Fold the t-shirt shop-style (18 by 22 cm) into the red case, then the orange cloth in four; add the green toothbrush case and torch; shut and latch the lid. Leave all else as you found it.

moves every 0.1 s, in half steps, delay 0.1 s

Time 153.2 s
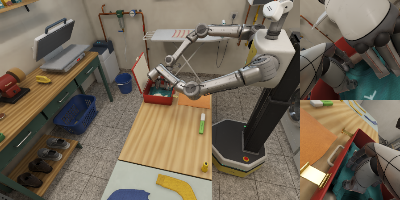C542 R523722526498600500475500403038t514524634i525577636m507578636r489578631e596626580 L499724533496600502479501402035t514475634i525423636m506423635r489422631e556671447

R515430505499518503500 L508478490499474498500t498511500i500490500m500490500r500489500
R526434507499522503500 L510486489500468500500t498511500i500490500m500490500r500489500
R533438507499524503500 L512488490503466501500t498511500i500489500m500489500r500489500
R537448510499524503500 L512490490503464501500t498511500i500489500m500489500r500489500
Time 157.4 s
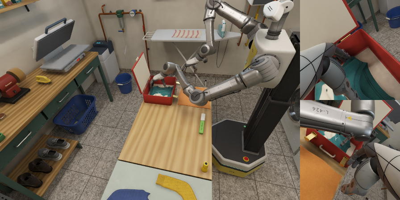C542 R565696532500600500402500520055t513515634i525586636m507587636r489587631e612584586 L500722533505600502596496474103t509510633i525388635m506388636r489387632e567690451

L502526499
L502526499
L502520499
L502514499
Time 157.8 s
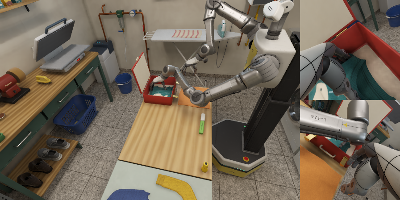C542 R565696532500600500402500520055t513515634i525586636m507587636r489587631e612584586 L500728533505600502596496474103t509510633i525388635m506388636r489387632e569692451

L502506499
hold
hold
hold
L504502500t501496501i500503501m500501500r500502500
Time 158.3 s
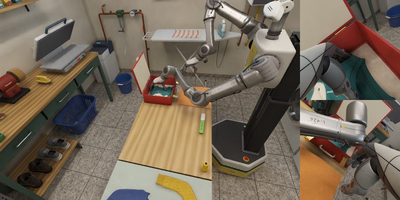C542 R566696531500600500402500520055t513515634i525586636m507587636r489587631e612584586 L500729533504600502596496474103t509510633i525387635m506388636r489387632e569693451

L508500497t501493501i500506501m500505500r500505500
L510500496i500510501m500508500r500508500
L508500497t501496500i500505500m500511500r500510500
R502498499 L509500499t501497500i500504500m500505500r500504500
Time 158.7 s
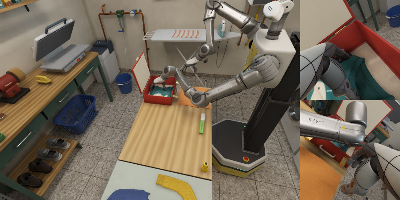C542 R565696531500600500402500520055t513515634i525586636m507587636r489587631e612584586 L501729533504600502596497474093t510503634i525395636m506392635r489394632e569693450

L511500498t501497500i500504500m500505500r500503500
L510500496499500498500t500499500i500501500m500501500r500503500
L508500497t500492501i500505501m500504500r500505500
L508500497t500485501i499509501m500506500
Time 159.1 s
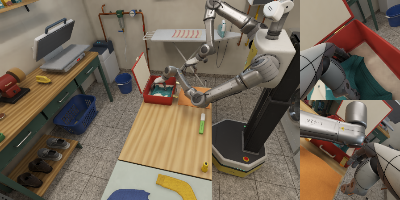C542 R565696531500600500402500520055t513515634i525586636m507587636r489587631e612584586 L502729532505600502596496474087t510500634i525396635m506396635r489399632e570694449

L508500497t500483500i499511501m500507500r500503500
L506500498t500487499i499509500m500506500r500503500
Lt499493499i500507500m500506500r500505500
Lt499497499i500507499m500508500r500508500
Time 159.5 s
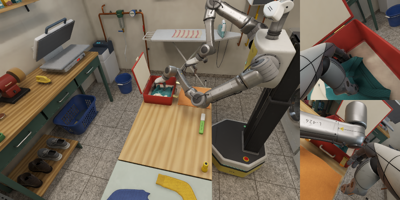C542 R565696531500600500402500520055t513515634i525586636m507587636r489587631e612584586 L503729532505600502596496474063t513483635i524405636m506403635r489403632e570694449

Lt499500499i500507499m500508500r500510500
L503500498501500497500t499501499m500507500r500509500
Lt499500500i500504500m500505500r500507500
Lt499500500m500504500r500505500
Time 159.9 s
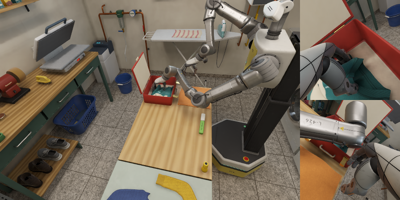C542 R565696531500600500402500520055t513515634i525586636m507587636r489587631e612584586 L503730532505600502596495474055t513483634i524411635m506411635r489413632e570694449

Lr500504500
Lm500503500r500503500
Lt500501500i500502500r500503500
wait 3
L503492501e494490502
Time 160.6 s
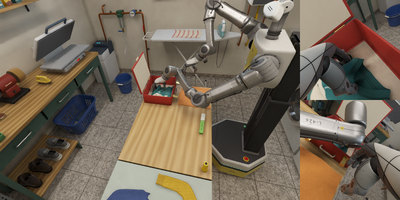C542 R565696531500600500402500520055t513515634i525586636m507587636r489587631e612584586 L503730532506600502596495474053t513483634i524413635m506414635r489419632e570694449

L504482500
L503468498498500501500
L503460498499500503500m500501500
L506456498499500506500r500501500
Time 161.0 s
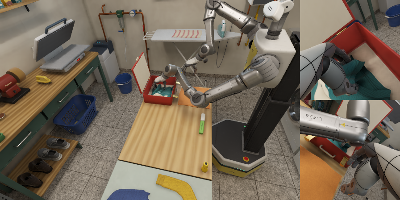C542 R565696531500600500402500520055t513515634i525586636m507587636r489587631e612584586 L503725532505600502596496474052t513483634i524414635m506415635r489419632e569693449

L507458500497500507500t499504500i501497500m500496500r500491500
L507466500497500507500t499507500i501494500m500492500r500489500
L507476500499500506500t498510500i500491500m500489500r500488500
L504486500t498511500i500490500m500489500r500488499
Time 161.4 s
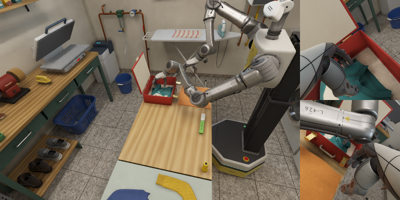C542 R565696531500600500402500520055t513515634i525586636m507587636r489587631e612584586 L504718532501600501597500474062t512488634i525410635m506409635r489410632e568691448

L502494499498500501500t499509500i500491500m500492500r500490499
Li500495500
hold
hold
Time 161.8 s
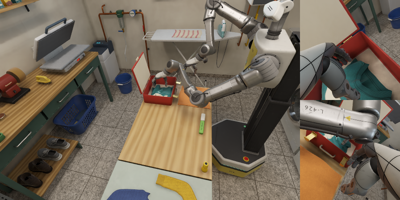C542 R565696531500600500402500520055t513515634i525586636m507587636r489587631e612584586 L504717532500600500597500474083t511499634i525400635m506400635r489399631e568691449

hold
L498500501500500496500t500503500i500497500m500496500r500497500
L493504504500500488500t499506500i500493500m500493500r500493500
L490510506498500482500t499509500i500490500m500490500r500492500
L486512509499500479500t499508499i500496500m500491500r500493500
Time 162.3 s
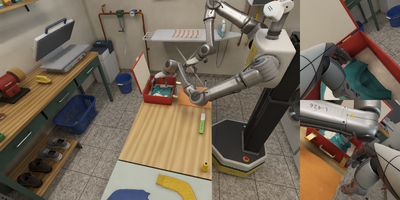C542 R565696531500600500402500520055t513515634i525586636m507587636r489587631e611584586 L503718532506600499596495474093t510504634i525394636m506394635r489394631e567690450

L488514507498500482500i500496499r500494500
L492516503500498488500
L496518500501500494500
L497520499
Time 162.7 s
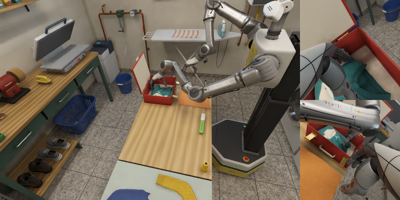C542 R565696532500600500402500520055t513515634i525586636m507587636r489587631e611584586 L501722534517598499595483475103t509510633i525388635m506387635r489387631e565686455

L499520498500500500500
L502520499
L502516499
L503512498
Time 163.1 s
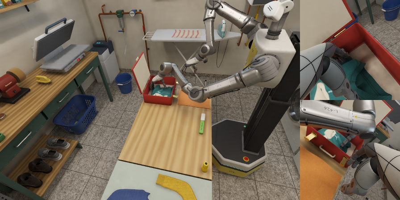C542 R565696531500600500402500520055t513515634i525586636m507587636r489587631e611584586 L501727534518598499595482474103t509510633i525388635m506387635r489387631e566687456

L508504497
L512500497
L514496496
L513498494499500498500
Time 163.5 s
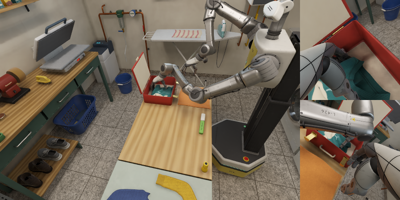C542 R565696531500600500402500520055t513515634i525586636m507587636r489587631e612584586 L502728533517598499595483474103t509510633i525388635m506387635r489387631e567688455

L515498493
L516498495
L514498496e498500494
L514498496499500498500
